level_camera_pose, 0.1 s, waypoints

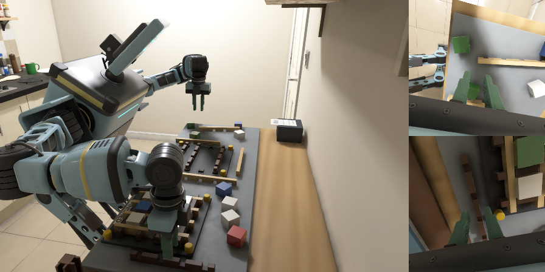R -76 477 488, 0 100 1, 21 -1 98, 27. L -30 414 1307, -1 100 1, 98 1 -21, 24. Base. Camera 1406, 0 39 92, 100 0 0
R481619372500600501521499598027 L493603577499600501598501479024 B500500500

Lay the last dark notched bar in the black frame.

R481628372500600500521500598027 L493603577500600501598500479024
